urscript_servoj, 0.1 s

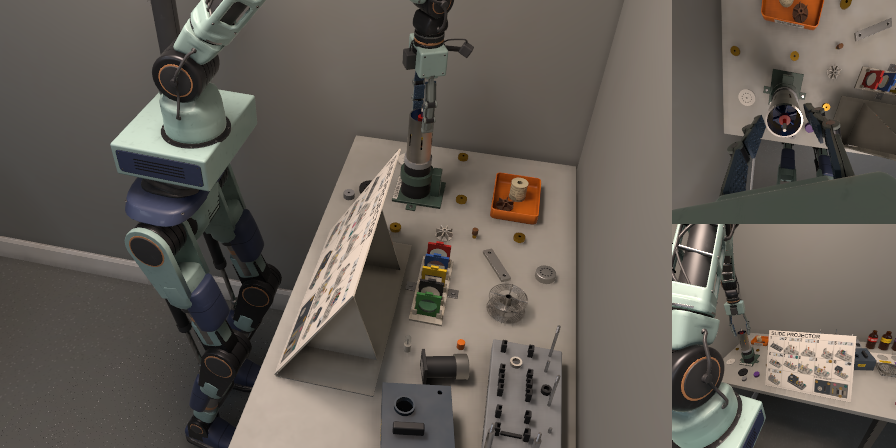R joints -3 34 34 98 -22 54 17, 477 239 227, 0 1 -100, 47 -88 -1, 70. Torso joints 427. Base. Camera 697 -1123 1109, -22 71 -66, 95 30 0
servoj([-0.0444, 0.5932, 0.5966, 1.7172, -0.3906, 0.9440, 0.3050])
rq_move(126)
set_torso([0.427])
set_base([0.000, 0.000, 0.0000])

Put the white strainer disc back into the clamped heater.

servoj([-0.0426, 0.5867, 0.5986, 1.7142, -0.3853, 0.9520, 0.3055])
